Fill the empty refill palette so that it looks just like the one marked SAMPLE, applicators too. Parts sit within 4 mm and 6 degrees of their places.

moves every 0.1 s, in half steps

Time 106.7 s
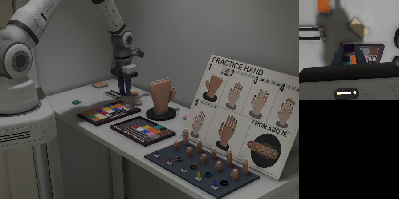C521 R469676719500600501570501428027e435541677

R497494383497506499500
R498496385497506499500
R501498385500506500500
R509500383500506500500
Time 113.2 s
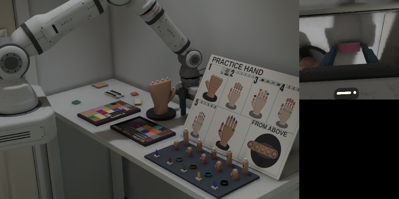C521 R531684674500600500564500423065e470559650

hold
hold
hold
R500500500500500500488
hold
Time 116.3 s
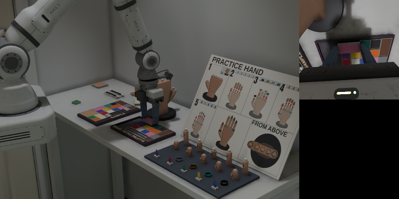C521 R493680662500600500562500421055e456538646

hold
hold
R500502500
R500504500
R500508500
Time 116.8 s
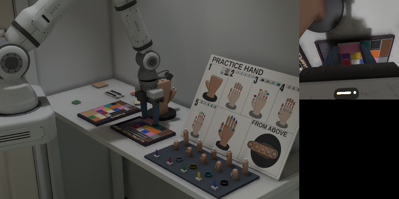C521 R493681662500600500562500421055e456538646

R500512500
R499510498
R501506497
hold
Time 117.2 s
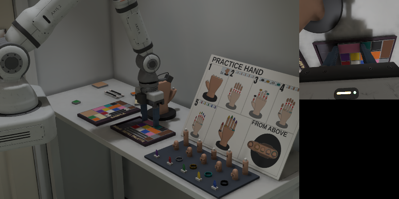C521 R493683662500600500562500421055e458540647

hold
hold
R500498500500500500504
hold
hold
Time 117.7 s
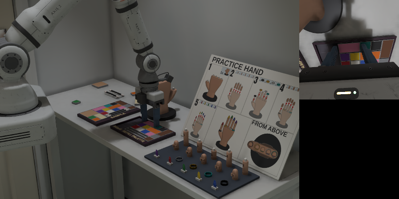C521 R493683662500600500562500421059e458540647

R500500500
R498494501
R498480501
R481468506500494500500
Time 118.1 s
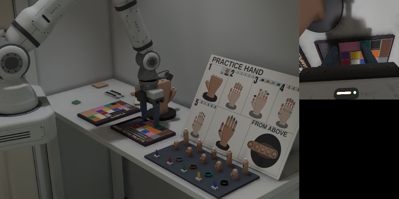C521 R493680662500600500562500422059e457538646

R449462514500486500500
R420470528500478500500
R403484544500470500500
R407496563500464500500
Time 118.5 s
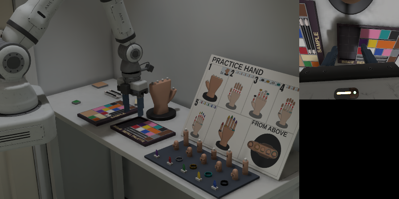C521 R478675668500600500573500432059e447531650

R423500583500460500500
R444500601501458502500
R461500612501456502500
R480500618501456502500
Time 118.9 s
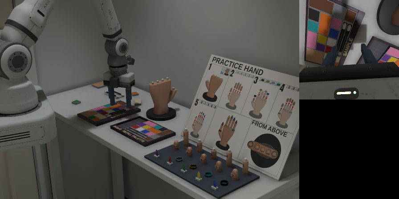C521 R465675692500600500592500461059e438531663

R497500620500456500500
R521500614500458500500
R548500604501462502500
R567506589503468501500
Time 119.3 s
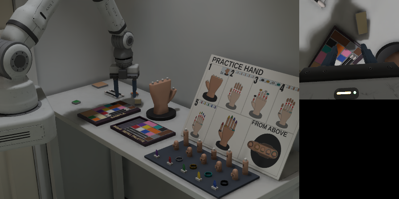C521 R472675715500600500599500490059e436539674

R572516572502474499500
R554526548502482499500
R529528523
R508522507502498499500
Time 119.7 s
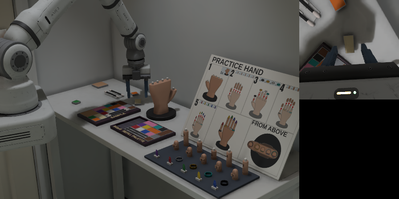C521 R481680723500600500600500501059e442549679

hold
R500502500
R502500499500500500500
hold
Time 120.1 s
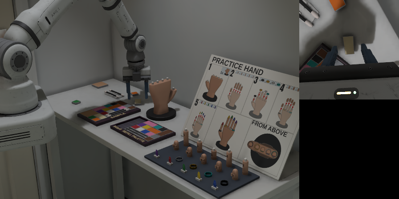C521 R481681723500600500600500501059e442550680

hold
hold
R497506499500500500478
R497514499
R498518501
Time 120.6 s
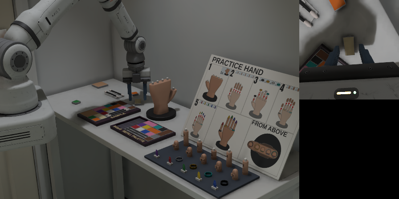C521 R481683723500600500600500501049e443551680

R500514500
hold
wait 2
R500500500500500500488
hold
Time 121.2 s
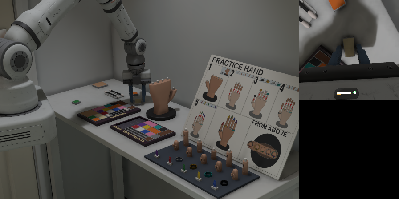C521 R481685723500600500600500501037e443552681

hold
hold
hold
hold
R499492498
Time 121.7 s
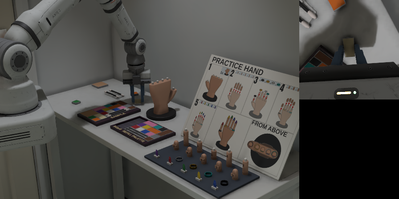C521 R481685723500600500600500501027e443552681

R499480498
R490466485500508500500
R476456461500516500500
R460460435500526500500
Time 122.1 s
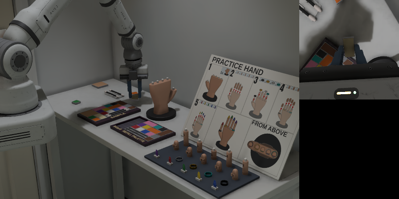C521 R478677718500600500600500493027e441546677

R448474414500536500500
R448490401498546501500
R455496393498550501500
R469500389500552500500
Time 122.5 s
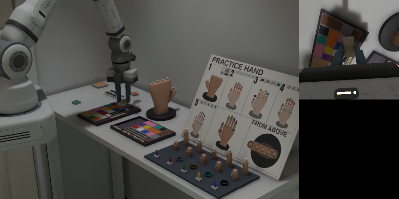C521 R467675697500600500592500460027e437534668

R488500386500552500500
R507500384498550501500
R523500385498546501500
R531506394500540500500
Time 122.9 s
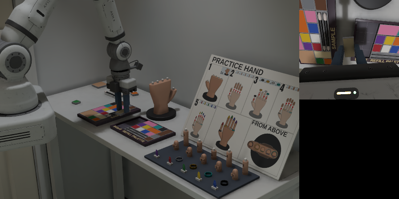C521 R468675675500600500574500433027e441529656

R530512406500532500500
R524520432498520501500
R512524464498510501500
R505520488
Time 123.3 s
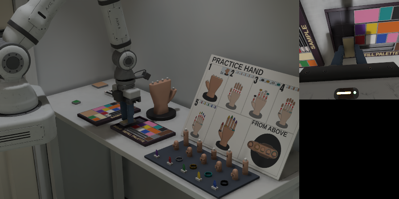C521 R473680660500600501561501421027e449531648

R501510497
hold
hold
hold
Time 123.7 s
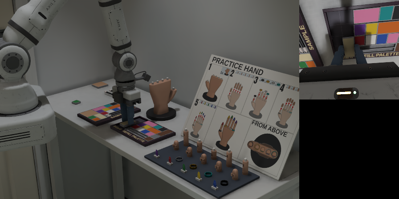C521 R473680660500600500562500421027e450532648

hold
R501502502
R501504502
R501508502
R500512500
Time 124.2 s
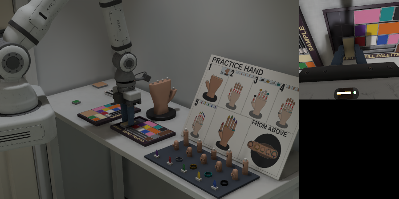C521 R473681660500600500562500421027e450533648

R499510498
R500506496
hold
hold
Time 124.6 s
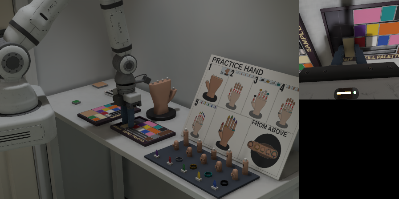C521 R473683660500600500562500421027e451534649

hold
R500500500500500500510
hold
hold
hold
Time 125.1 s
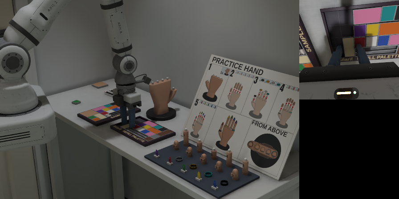C521 R473683660500600500562500421036e451534649

hold
hold
R498492501
R498478505
R497468527499502498500
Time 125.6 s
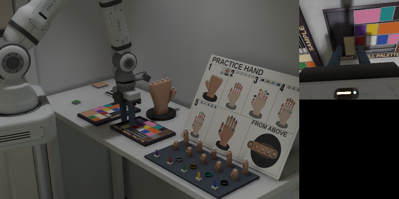C521 R473680661500600500562500421037e450533648

R491466562500504500500
R487474594500506500500
R485484613500508500500
R485492622500510500500
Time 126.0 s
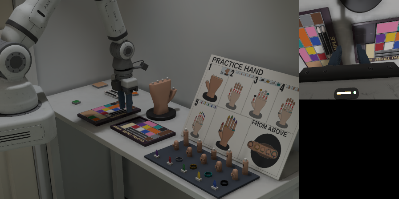C521 R470675681500600500557499418037e442531657

R489498625501512502500
R493500625501512502500
R498500625503512501500
R505500625502512499500
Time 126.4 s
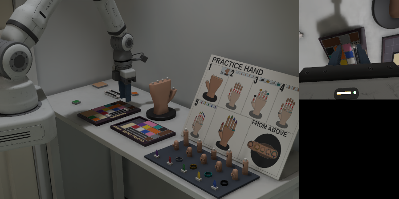C521 R470675708500600500550500413037e437536670

R512500626500512500500
R518500625501512502500
R522502623503510501500
R522508616502508499500
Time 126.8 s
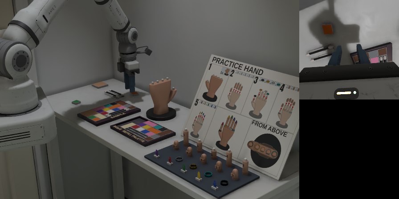C521 R474675734500600500543500410037e436547682

R522518607502508499500
R516524580
R509528541
R503522514
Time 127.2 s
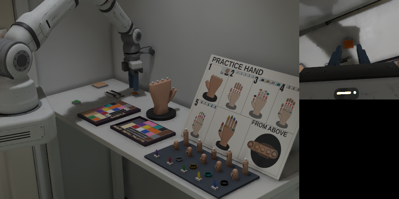C521 R477680748500600500540500408037e437560690

hold
R500502500
R499500498500502500500
hold
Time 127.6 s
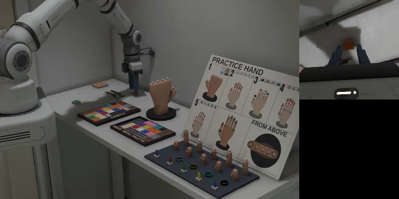C521 R477681749500600500539500408037e437561691

R500500500500500500500
hold
hold
R502508499
R503516501
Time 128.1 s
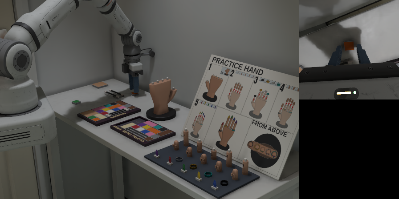C521 R477682748500600500539500408037e437561691

R501518502
R500514500
hold
R500502500
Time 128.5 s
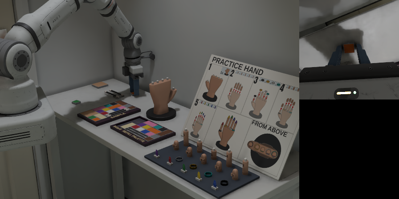C521 R477685749500600500539500408037e438563692

hold
hold
R500498500500500500488
hold
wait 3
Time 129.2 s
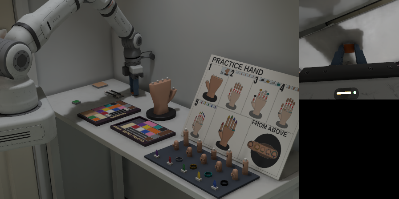C521 R477685749500600500539500408027e438563692

hold
R499498498
R499486498
R498470492500498500500
R495458466500496500500
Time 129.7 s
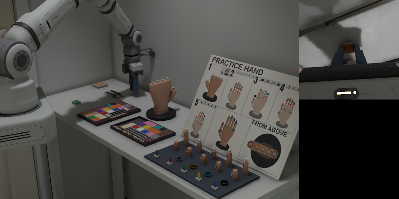C521 R477681747500600500540500409027e438561691

R493454433500496500500
R491466405500494500500
R488484386500490500500
R486496378500488500500
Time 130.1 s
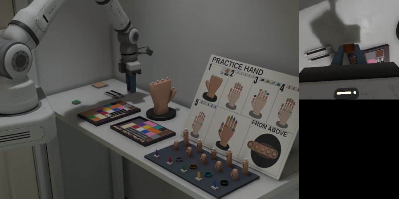C521 R474675726500600501546500411027e437546681

R486498378498488501500
R486498378498488501500
R486500378498488501500
R485500376499488498500
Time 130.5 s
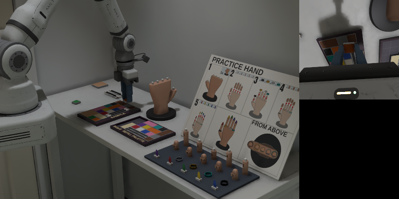C521 R471675700500600501554501416027e438536669

R485500376499488498500
R486500378498490501500
R486502380498490501500
R488508390498492501500
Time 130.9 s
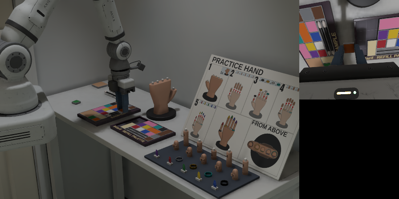C521 R468675674500600501560501420027e441530657

R489514406498494501500
R494524439
R496526472
R499518494499500498500
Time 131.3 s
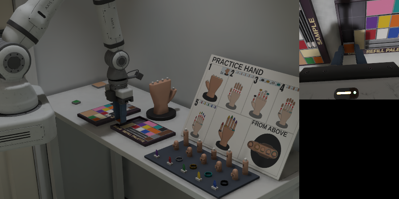C521 R466680663500600500562500421027e446531651

hold
hold
hold
hold
R500500500
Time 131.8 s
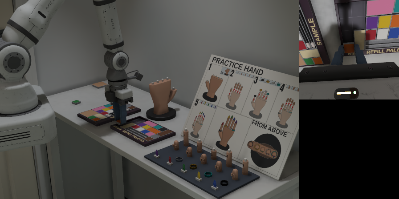C521 R466680663500600500562500421027e446531652

R500502500
R500508500
R500510500
R499510498
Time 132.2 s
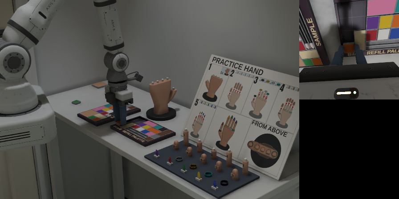C521 R466682663500600500562500421027e447533652

R499506498
hold
hold
R497500499500498500510
